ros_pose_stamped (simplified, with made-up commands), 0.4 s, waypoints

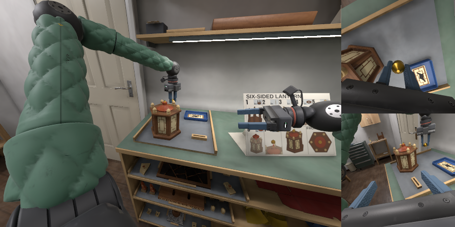R 583 148 217, -30 92 -26, 95 31 0, 110. L 672 594 155, 1 0 -100, 100 -7 1, 29. Base. Camera 126 68 419, 64 64 -43, 71 -71 0
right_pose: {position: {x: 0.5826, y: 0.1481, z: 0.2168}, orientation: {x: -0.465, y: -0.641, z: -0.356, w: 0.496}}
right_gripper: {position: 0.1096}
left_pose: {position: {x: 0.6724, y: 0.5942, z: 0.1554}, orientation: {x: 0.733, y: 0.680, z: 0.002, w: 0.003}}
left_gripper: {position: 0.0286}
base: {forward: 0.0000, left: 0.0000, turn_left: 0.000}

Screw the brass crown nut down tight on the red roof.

right_pose: {position: {x: 0.5826, y: 0.1481, z: 0.2168}, orientation: {x: -0.465, y: -0.641, z: -0.356, w: 0.495}}
left_pose: {position: {x: 0.5700, y: 0.5381, z: 0.2330}, orientation: {x: 0.592, y: 0.806, z: -0.002, w: 0.002}}
left_gripper: {position: 0.0000}
